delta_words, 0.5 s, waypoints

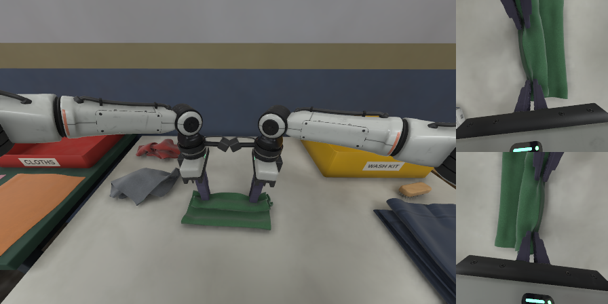R 79 421 351, -9 100 3, 5 -2 100, 9. L -71 421 360, 10 100 2, -5 2 -100, 8. Base. Head 0 36. Camera 449, 0 58 81, 100 0 0

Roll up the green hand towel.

R up 13 near 7 tipaway 15 tipright 1 close 1 L left 2 up 13 near 7 tipaway 14 close 3 B500500500 E500500
